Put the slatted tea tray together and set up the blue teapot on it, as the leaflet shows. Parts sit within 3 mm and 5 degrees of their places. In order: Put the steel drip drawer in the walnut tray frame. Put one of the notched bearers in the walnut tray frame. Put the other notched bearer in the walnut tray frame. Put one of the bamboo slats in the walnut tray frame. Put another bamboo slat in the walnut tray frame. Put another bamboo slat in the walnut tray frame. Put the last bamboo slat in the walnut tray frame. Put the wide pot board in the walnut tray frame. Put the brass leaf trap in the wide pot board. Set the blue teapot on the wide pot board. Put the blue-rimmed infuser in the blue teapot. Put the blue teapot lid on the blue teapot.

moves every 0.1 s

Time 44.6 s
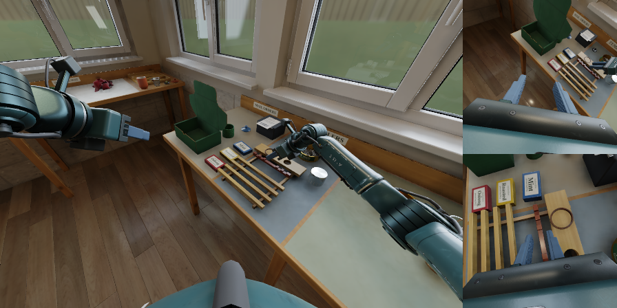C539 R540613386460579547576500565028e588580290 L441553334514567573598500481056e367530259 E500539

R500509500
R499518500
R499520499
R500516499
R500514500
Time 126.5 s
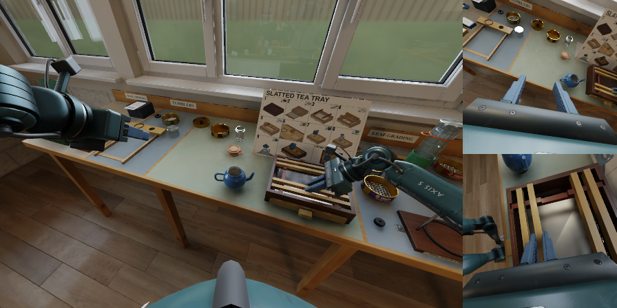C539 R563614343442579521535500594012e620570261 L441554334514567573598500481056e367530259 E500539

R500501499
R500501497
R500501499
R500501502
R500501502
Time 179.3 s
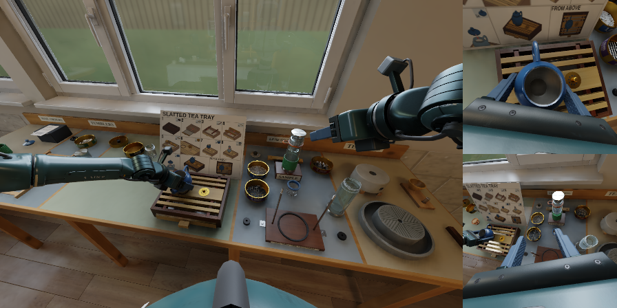C539 R554553333486567573598500518059e622553269 L449630363527584548586501448088e389545291 E500539

L500505500
L500503500
L500502500
hold
hold
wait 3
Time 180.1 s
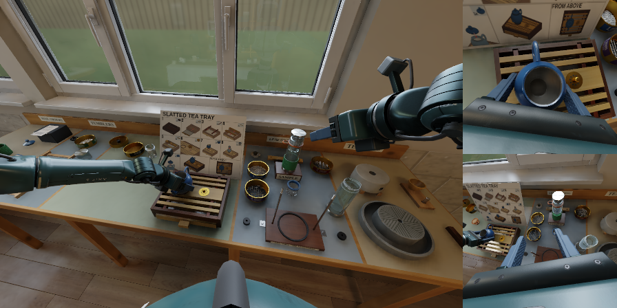C539 R553553333486567573598500518059e622553269 L450631363528583548586502448088e389546291 E500539

hold
L500502500499500500517
hold
hold
hold
hold
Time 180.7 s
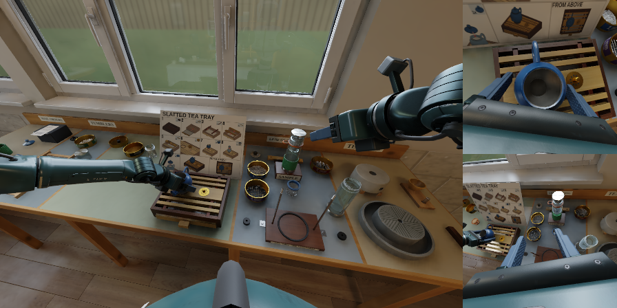C539 R554553333486567573598500518059e622553269 L450632363528584547586501448105e389546291 E500539

hold
L500494500
L500484500
L500476500e496484498
L501471500
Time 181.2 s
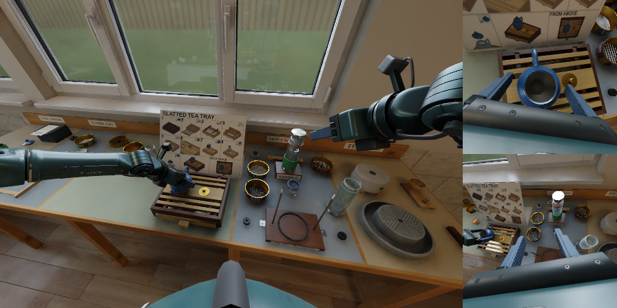C539 R553552333486567573598500518059e622553269 L450623363527584548586501448105e388542291 E500539

L502472501500499500500
L503475503500496500500
L507481505500492500492
L511486508500487500500
L514491509500484500500
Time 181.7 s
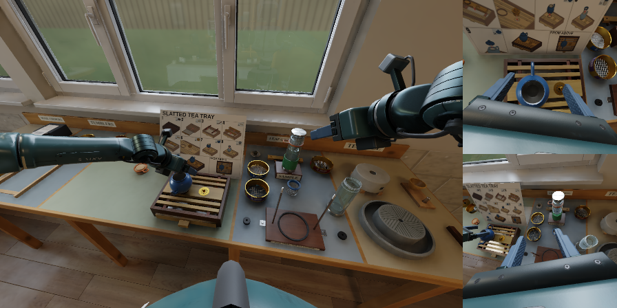C539 R553552333486567573598500518059e621553269 L453612366520583551592501462097e389537291 E500539

L515492509500483500492
L514493508500483500500
L514492509500483500492
L513493508500485500500
L511494506500487500495
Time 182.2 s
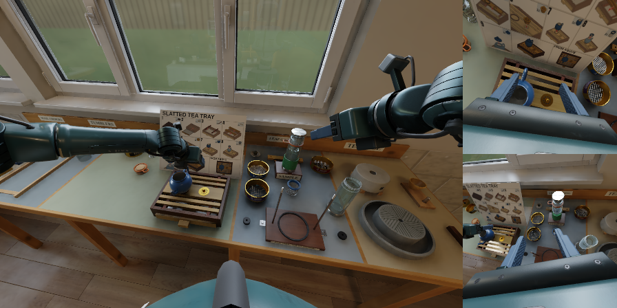C539 R553552333486567573598500518059e621553269 L460608370505583555599501489081e399537299 E500539

L507497504500491500500
hold
L500500501
hold
hold
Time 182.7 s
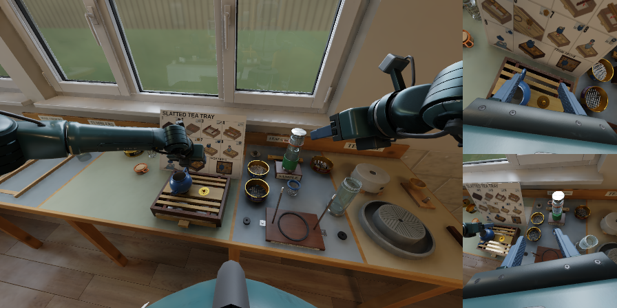C539 R553552333486567573598500518059e621553269 L462607371501583555600501497077e403537301 E500539

B500501497
B501504490
B503508480
L500500500 B505512469
B506516459
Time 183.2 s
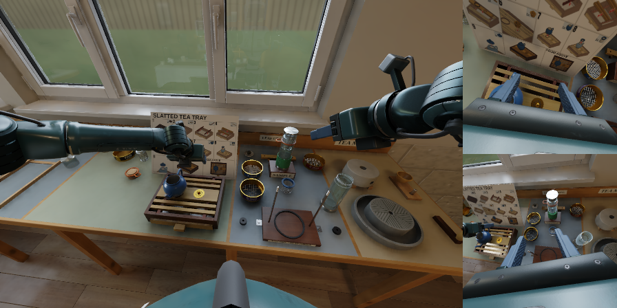C539 R553552333486567573598500518059e622553271 L462607371501583555600501497077e402537299 E500539

B507519450
B509522442
B510525436
B511527430
B512528425
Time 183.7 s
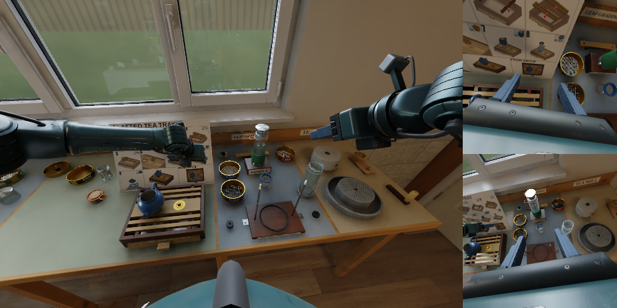C539 R554552333486567573598500518059e622553272 L462607371501583555600501497077e402537297 E500539

B512529423
B512530422
B512530422
B512529424
B512528427
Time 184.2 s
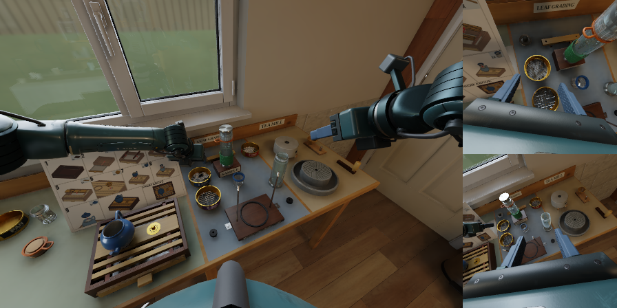C539 R554552333486567573598500518059e622553269 L462607371501583555600501497077e403537301 E500539

B511526431
B510523438
B508521445
B507518453
B506515462
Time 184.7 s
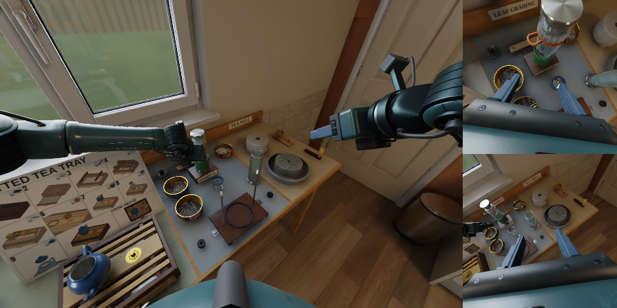C539 R554552333486567573598500518059e622553271 L462607371501583555600501497077e402537299 E500539

B504511473
B502506483
hold
hold
hold
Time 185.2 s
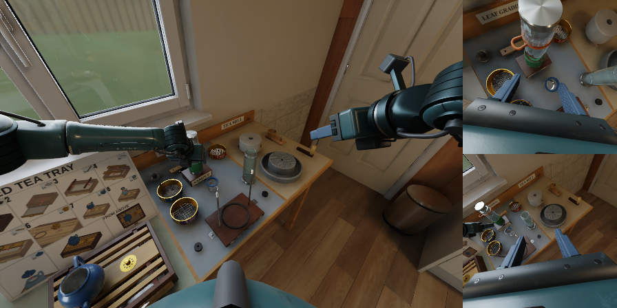C539 R553552333486567573598500518059e621553269 L462607371501583555600501497077e402537301 E500539

hold
L506506502500494500500
L512512505500489500500
L516516507500485500500
L516518508500483500500
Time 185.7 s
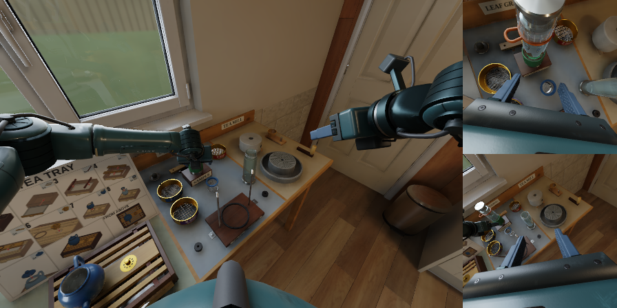C539 R553552333486567573598500518059e621553269 L466612373493583555599501511077e410540305 E500539

L517519507500483500500
L518520507501483500500
L517522507501483500500
L515524506500485500500
L510523503500490500500
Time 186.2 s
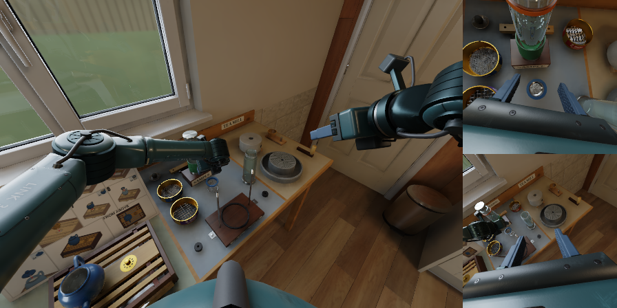C539 R553552333486567573598500518059e621553269 L476625377476583550590500543077e430550309 E500539

L505521501
L501513500501499500500
hold
hold
hold
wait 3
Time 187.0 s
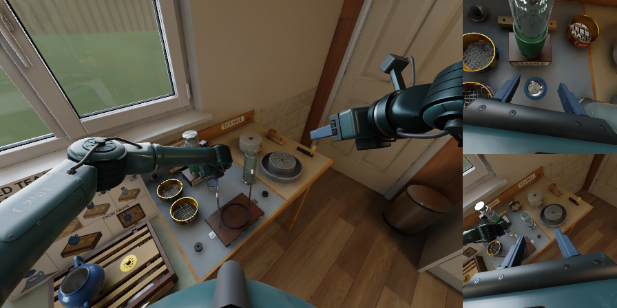C539 R553552333486567573598500518059e621553269 L477629377475583550589500545077e434554309 E500539

L500509499
L500517497499500500500
L500518497
L500515499
L500514499
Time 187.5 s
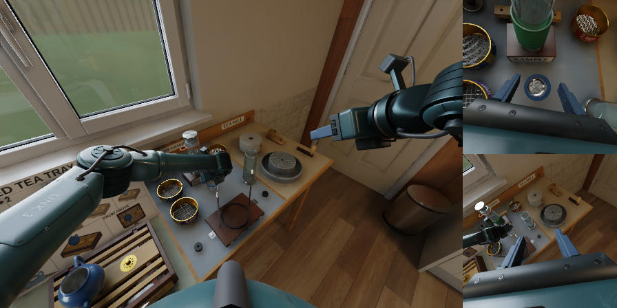C539 R554552333486567573598500518059e621553269 L477637376475583549589500545077e436558308 E500539

L500512499
L499507500
hold
L500500500
L500500500500499500497
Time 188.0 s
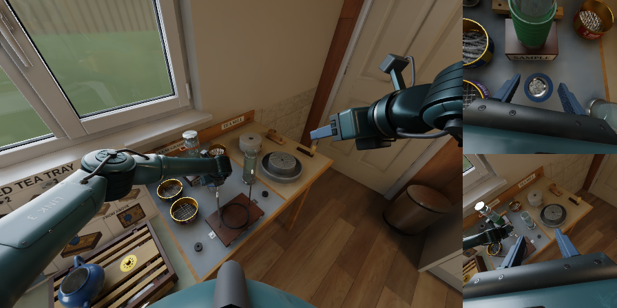C539 R553552333486567573598500518059e621553269 L477639376475583550589500545077e437560308 E500539

hold
L500500500500500500497
hold
L500500500500500500497
hold
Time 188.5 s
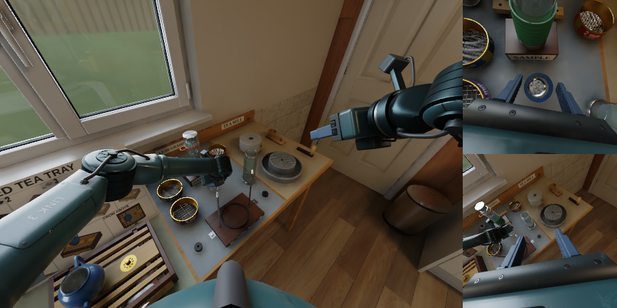C539 R553552333486567573598500518059e621553269 L477639376474583549589500546068e437560308 E500539

L500500500500500500497
hold
L500500500500500500497
hold
L500500500500500500497
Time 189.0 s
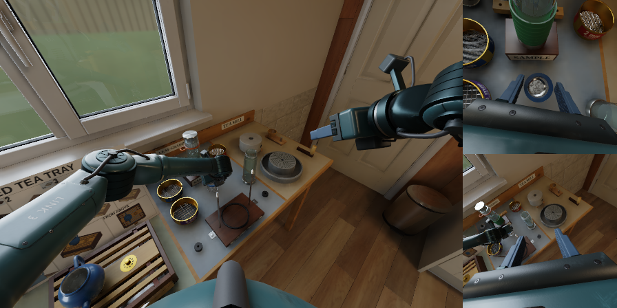C539 R553552333486567573598500518059e621553269 L477639376474583549589500546059e437560308 E500539

hold
L500500500500500500497
hold
L500500500500500500497
hold
L500500500500500500497
L500500500500500500497
hold
L500500500500500500497
hold
L500498500
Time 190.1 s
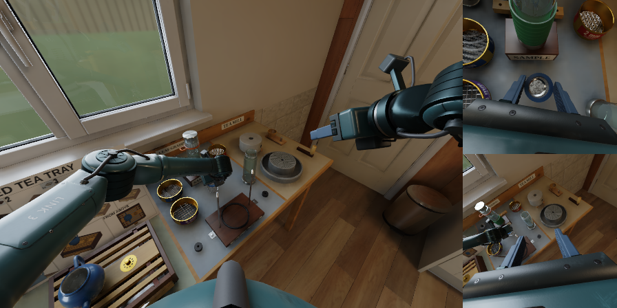C539 R553552333486567573598500518059e621553269 L477639376474583549589500546055e437560308 E500539

L500489500
L500478500
L500471501500501499500e490479504
L500468502500502500500
L501465503500504500500
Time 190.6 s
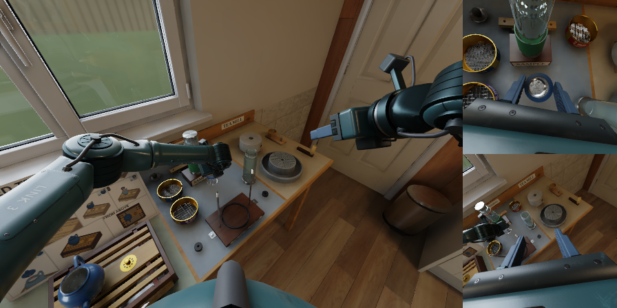C539 R553552333486567573598500518059e621553269 L477625377476583550590500544055e433552309 E500539

L501463503500506500500
L501461504500507500500
L501459505500509500500
L502455507500511500500
L502454507500513500500
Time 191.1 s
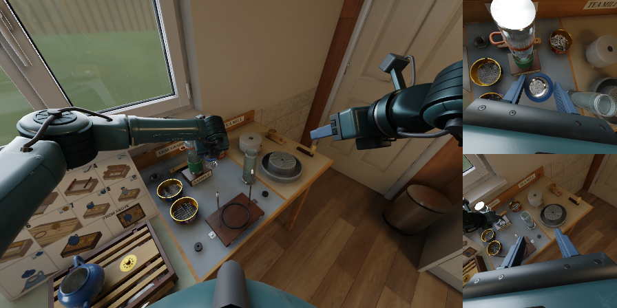C539 R553552333486567573598500518059e621553269 L478603379485583554596500528055e426540309 E500539

L502459507500512500500
L501467506500510500500
L501481503500506499500
hold
L500500501
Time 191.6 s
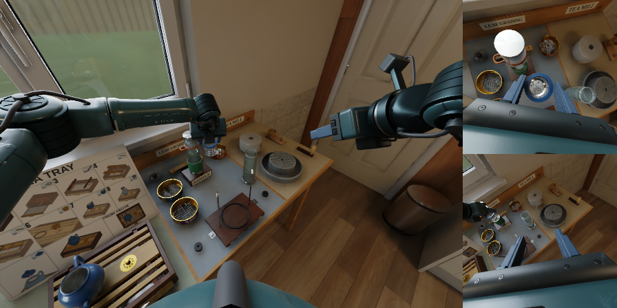C539 R553552333486567573598500518059e621553269 L478591381492583555599499516055e421533308 E500539

hold
hold
B495502503
B486505508
B476509513
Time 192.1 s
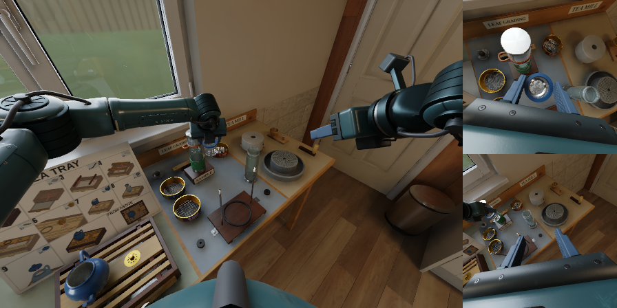C539 R553552333486567573598500518059e621553268 L478591381492583555599500516055e421533307 E500539

B467513519
B458516524
L499500499500501500500 B451518527
B445520530
B441521533
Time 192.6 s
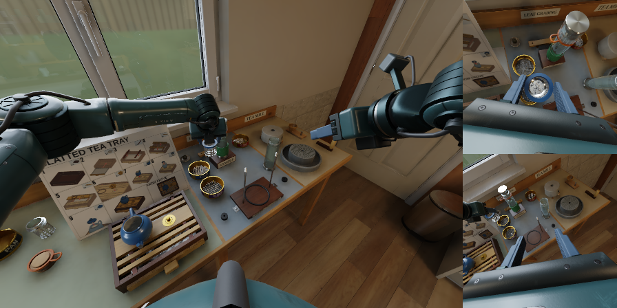C539 R553552333486567573598500518059e623553271 L478591381492583555599500515055e424533312 E500539

B438522535
B437522535
B438522535
B440521534
B444520532
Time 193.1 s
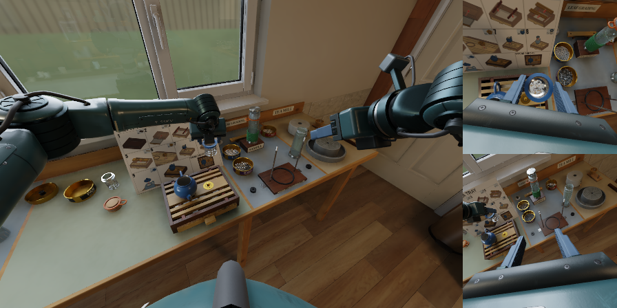C539 R554552333487567573598500518059e623553271 L478591381492583555599499515055e424534312 E500539

B449519529
B456516525
L501500501 B464513521
B472510516
B481508511
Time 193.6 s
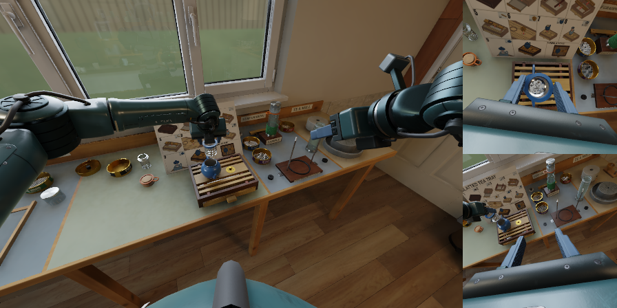C539 R554552333487567573598500518059e622553270 L478591381492583555599499515055e422533310 E500539

B491504505
hold
hold
hold
hold
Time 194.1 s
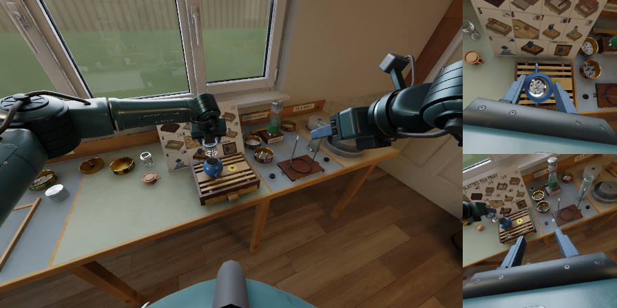C539 R553552333486567573598500518059e621553269 L478591381492583555599500515055e421533308 E500539

L500503502500505500500
L501507505500509500500
L501511506500512500500
L501512506501515500500
L501512506501515500500
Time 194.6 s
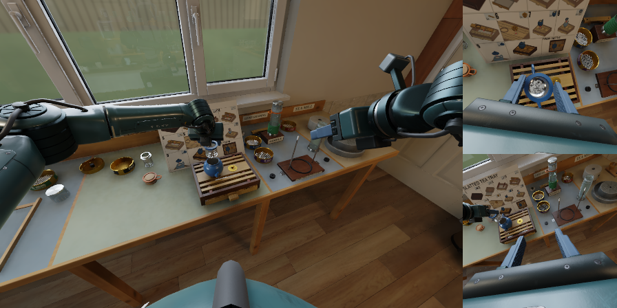C539 R553552333486567573598500518059e621553269 L479596384503583556600500494055e419536307 E500539

L501513506500513500500
L501515504500508500500
L500515501500504500500
L500510500
hold
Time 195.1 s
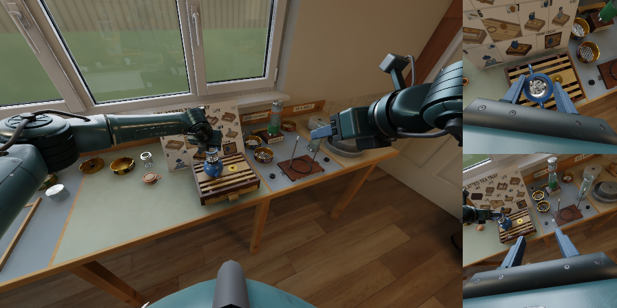C539 R554552333486567573598500518059e621553269 L479602386509583555599500483055e417541307 E500539

hold
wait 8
L502501499
L503502498500500501500
L502504498
L501506499
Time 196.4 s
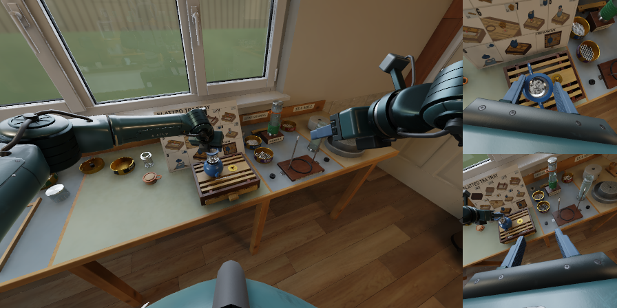C539 R553552333486567573598500518059e621553269 L480603385509583555599501483055e418541307 E500539

L500507500
L500505500
L500504500
L500505500
hold
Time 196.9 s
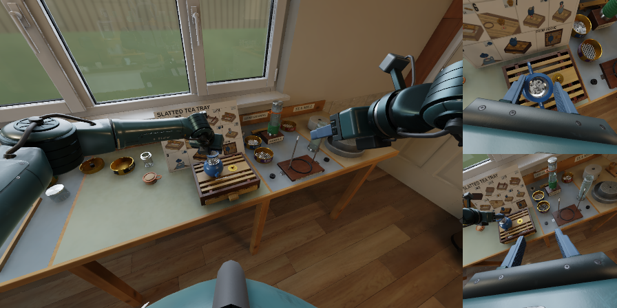C539 R553552333486567573598500518059e621553269 L480606385509583555599501483055e419543307 E500539

hold
hold
L500503500
L500506500
L500510500
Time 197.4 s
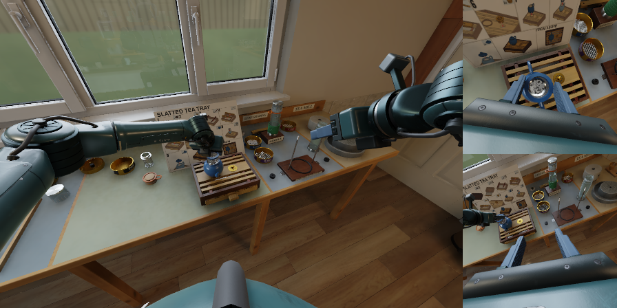C539 R553552333486567573598500518059e621553269 L480608385509583555599501483055e419544307 E500539

L500512500
L500512500
L500512500
L499510500500500500497
L500508500
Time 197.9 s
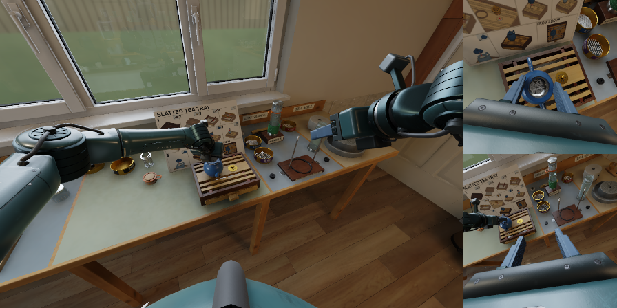C539 R553552333486567573598500518059e621553269 L480614385509583555599501483055e420547307 E500539

L500506500
L500506500
L500504500
hold
hold
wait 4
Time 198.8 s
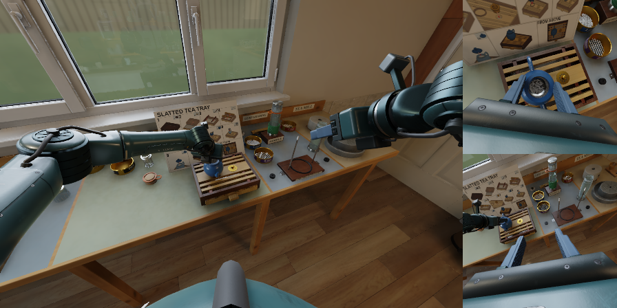C539 R553552333486567573598500518059e621553269 L480616385508583555599501483055e420548308 E500539

L500502500500500500513
hold
hold
hold
L501495499
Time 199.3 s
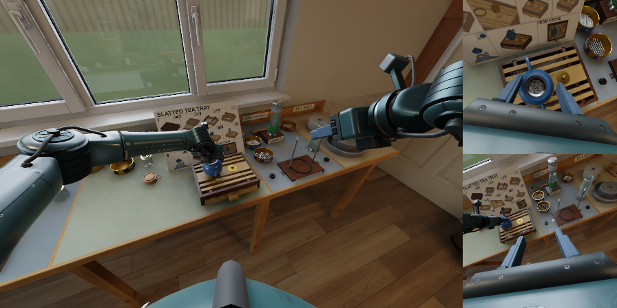C539 R553552333486567573598500518059e621553269 L480616385508583555599501483068e420548308 E500539

L501485499
L497475497e489483497
L491472489501500499500e482480496
L486472482502500499500
L483471477503500499500
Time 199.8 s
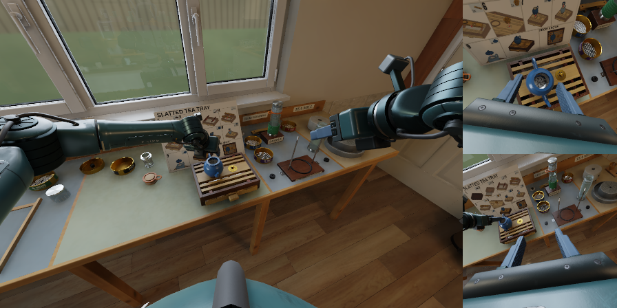C539 R553552333486567573598500518059e622553269 L475603379509581557599501483068e412541305 E500539

L481470474504500499500
L479469472504500499500
L478468471504501499500
L478468470504501500500
L478468469503500500500e469485474
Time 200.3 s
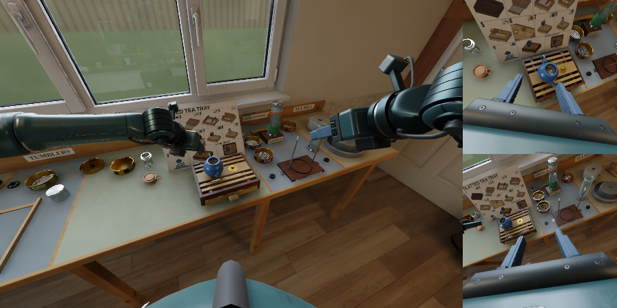C539 R553552333486567573598500518059e622553269 L465588365511577563598500482068e393533294 E500539

L478467470503500499500e470484471
L477468470504500499500
L477468469504500499500
L477467469504500499500
L477467470504501500500
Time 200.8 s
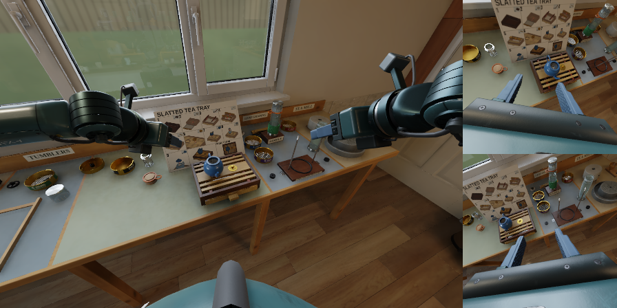C539 R553552333486567573598500518059e621553269 L452569348513572569598500482068e377527277 E500539

L478468470503501500500
L479470472503500499500
L483475477503500499500
L487482483502500500500
L492489490501500500500
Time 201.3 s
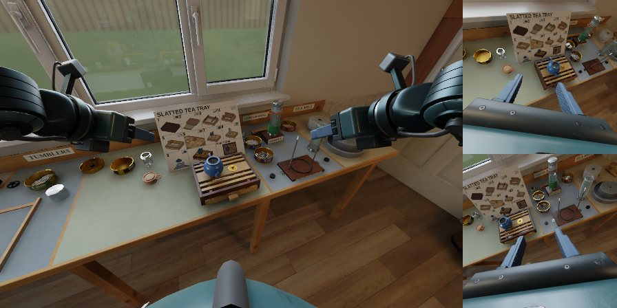C539 R553552333486567573598500518059e621553269 L442555334514567573598500481068e368528260 E500539

L497495496
hold
hold
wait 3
L500500501
hold
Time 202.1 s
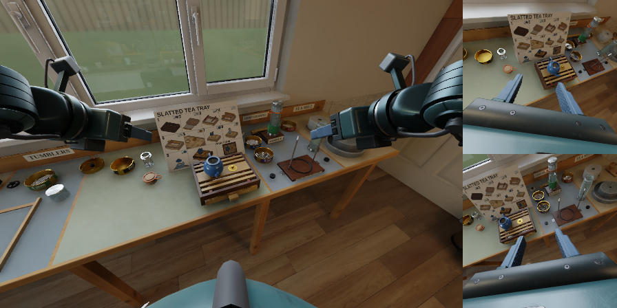C539 R553552333486567573598500518059e621553269 L441553333514567573598500482068e367528258 E500539

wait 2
B501500501
B502503505
B504506511
B505510517
B507513522
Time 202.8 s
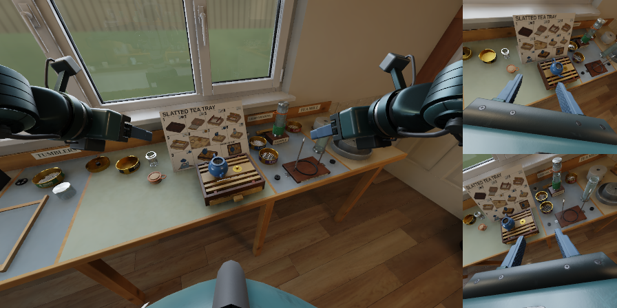C539 R553552333486567573598500518059e621553269 L441553333514567573598500482068e367528259 E500539

B509516527
B510519532
B511522538
B513525543
B514527547
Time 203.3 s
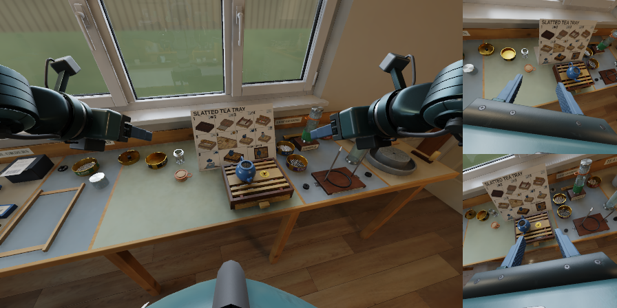C539 R553552333486567573598500518059e621553269 L441553333514567573598500482068e367528259 E500539

B515530550
B516532554
B517534558
B518535561
B519537563
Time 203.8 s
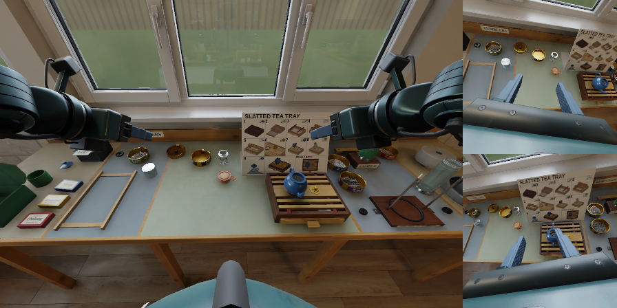C539 R553552333486567573598500518059e618553273 L441553333514567573598500482068e365528256 E500539

B519538564
B519539566
B519540567
B520540568
B520540568
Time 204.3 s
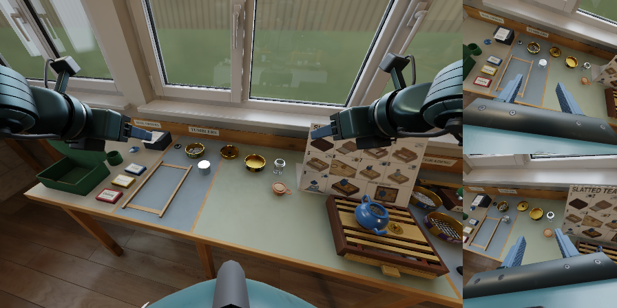C539 R553552333486567573598500518059e618553274 L441553333514567573598500482068e364528256 E500539

B520540568
B519540567
B519539565
B518537563
B518536562
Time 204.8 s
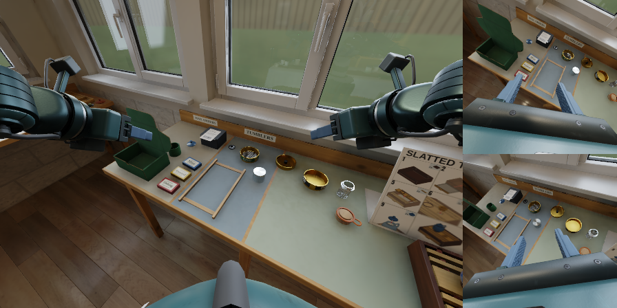C539 R554552333486567573598500518059e621553269 L441553333514567573598499482068e368528258 E500539

B517534559
B516532555
B516530552
B515528548
B513526544
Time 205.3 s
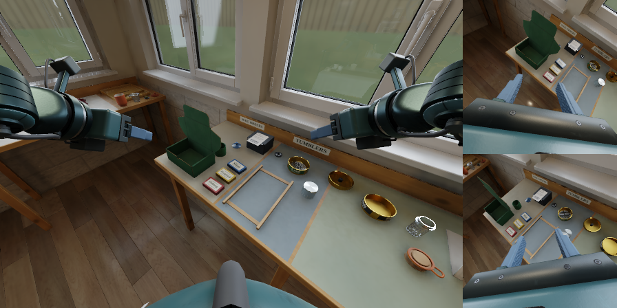C539 R553552333486567573598500518059e621553269 L441553333514567573598499481068e367528258 E500539

B512523539
B511520535
B509517529
B507514524
B506511519
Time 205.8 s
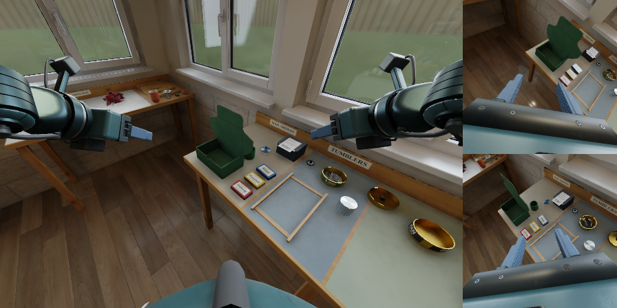C539 R554552333487567573598500518059e622553269 L441553333514567573598499481068e368528258 E500539

B504507513
B502504507
B503502504
B511501507
B524501515
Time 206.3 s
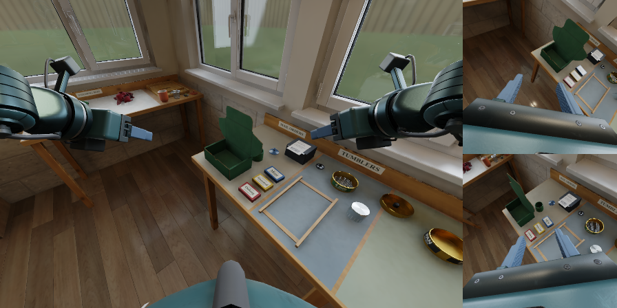C539 R553551333486566573598500518059e621553270 L441553334514567573598500482068e367529259 E500539

B539501523
B550502530
B556504535
B559505537
B559504536
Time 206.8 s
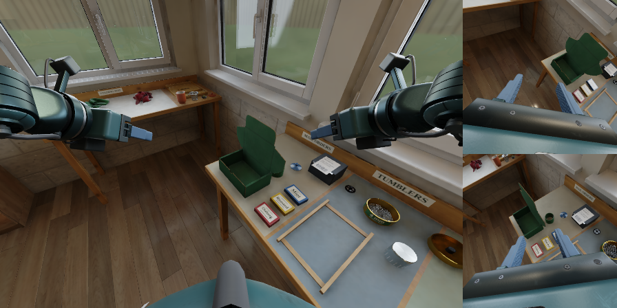C539 R553552333486567573598500518059e621553269 L441553333514567573598500482068e367528259 E500539

B554503534
B546503529
B535502522
B521501514
B508500506
